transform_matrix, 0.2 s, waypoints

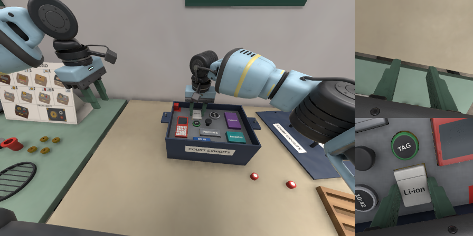R 605 -39 965, 0 -1 -100, 0 100 -1, 39. L 497 293 1081, 0 0 -100, -100 1 0, 38. Base. Head 6 43. Camera 200 8 1306, 73 7 -68, 10 -100 0
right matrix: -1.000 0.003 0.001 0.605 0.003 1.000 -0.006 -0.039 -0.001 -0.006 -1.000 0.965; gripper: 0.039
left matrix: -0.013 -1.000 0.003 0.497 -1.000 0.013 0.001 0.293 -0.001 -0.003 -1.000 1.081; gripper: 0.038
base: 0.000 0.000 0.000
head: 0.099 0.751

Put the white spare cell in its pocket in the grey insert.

right matrix: -1.000 0.004 0.000 0.605 0.004 1.000 0.002 -0.039 0.000 0.002 -1.000 0.965; gripper: 0.045
left matrix: -0.005 -1.000 0.000 0.497 -1.000 0.005 0.001 0.293 -0.001 0.000 -1.000 1.081
head: 0.098 0.751
